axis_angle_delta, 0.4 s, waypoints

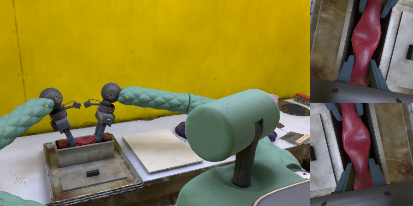R 795 159 119, 0 32 -95, 100 -1 0, 32. L 795 272 119, 0 -32 -95, -100 0 0, 32. Base. Camera -340 405 682, 86 -39 -33, -41 -91 3

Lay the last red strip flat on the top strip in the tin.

right position: 0.0 -0.1 -2.2; rotation: -0.76 0.63 0.17 0.6; gripper: 4.2
left position: 0.0 -0.1 -2.1; rotation: 1.00 0.00 0.00 0.5; gripper: 4.2
base: 0.0 0.0 0.0
